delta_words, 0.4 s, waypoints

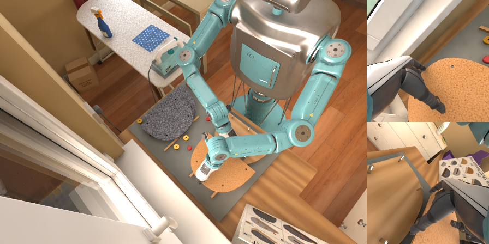R 97 970 360, -12 98 -13, 70 -1 -72, 72, tips 16 -12 123, 15 106 123, 6 44 75. L -9 951 261, 22 95 20, 69 -30 66, 72, tips 15 12 123, 15 -107 123, 6 -44 75. Base. Camera 1043, -11 88 47, 99 12 0

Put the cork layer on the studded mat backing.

R right 52 up 9 away 63 tipaway 0 close 1t494500499i498500500m500500501 L right 55 up 11 away 65 tipaway 3 tipright 3 close 15t500500500i500510503m500500501 B500500500
